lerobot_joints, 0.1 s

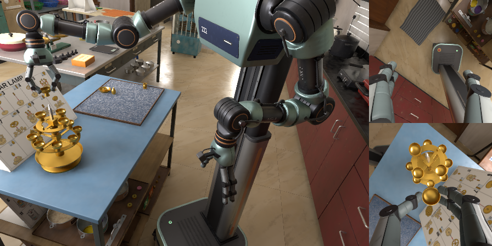R joints 49 15 50 22 -103 -7, 635 -325 1071, -1 22 -98, 100 -1 -1, 27, tips 0 -23 145, 12 22 147, -12 22 146. L joints -40 -1 140 -1 -100 89, 204 236 981, 0 0 -100, -1 -100 0, 126, tips 0 75 145, 12 -74 147, -12 -74 147. Torso joints 905. Base. Camera 571 646 1526, -41 -73 -55, -90 43 10
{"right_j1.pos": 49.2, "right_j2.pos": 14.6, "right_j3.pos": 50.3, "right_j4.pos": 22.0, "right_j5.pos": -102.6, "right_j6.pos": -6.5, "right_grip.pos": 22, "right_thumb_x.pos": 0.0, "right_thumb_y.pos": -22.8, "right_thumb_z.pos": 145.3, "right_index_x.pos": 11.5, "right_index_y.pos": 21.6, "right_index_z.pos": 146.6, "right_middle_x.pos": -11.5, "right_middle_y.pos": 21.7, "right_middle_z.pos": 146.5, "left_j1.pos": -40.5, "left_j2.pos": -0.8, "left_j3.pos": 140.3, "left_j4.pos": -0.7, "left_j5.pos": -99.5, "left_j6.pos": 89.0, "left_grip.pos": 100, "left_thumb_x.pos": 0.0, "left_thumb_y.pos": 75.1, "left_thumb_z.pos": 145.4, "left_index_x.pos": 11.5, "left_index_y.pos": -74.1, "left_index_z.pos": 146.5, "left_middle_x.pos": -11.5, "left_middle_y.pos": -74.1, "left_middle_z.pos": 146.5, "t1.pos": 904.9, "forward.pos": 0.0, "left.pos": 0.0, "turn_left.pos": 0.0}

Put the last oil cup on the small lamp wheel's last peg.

{"right_j1.pos": 55.8, "right_j2.pos": 8.4, "right_j3.pos": 40.4, "right_j4.pos": 17.1, "right_j5.pos": -96.5, "right_j6.pos": 1.8, "right_grip.pos": 10, "right_thumb_x.pos": 0.0, "right_thumb_y.pos": -14.0, "right_thumb_z.pos": 142.4, "right_index_x.pos": 11.5, "right_index_y.pos": 14.8, "right_index_z.pos": 144.7, "right_middle_x.pos": -11.5, "right_middle_y.pos": 14.8, "right_middle_z.pos": 144.7, "left_j1.pos": -40.6, "left_j2.pos": -0.7, "left_j3.pos": 140.4, "left_j4.pos": -0.6, "left_j5.pos": -99.5, "left_j6.pos": 89.0, "left_grip.pos": 100, "left_thumb_x.pos": 0.0, "left_thumb_y.pos": 75.2, "left_thumb_z.pos": 145.4, "left_index_x.pos": 11.5, "left_index_y.pos": -74.1, "left_index_z.pos": 146.5, "left_middle_x.pos": -11.5, "left_middle_y.pos": -74.1, "left_middle_z.pos": 146.5, "t1.pos": 904.8, "forward.pos": 0.0, "left.pos": 0.0, "turn_left.pos": 0.0}
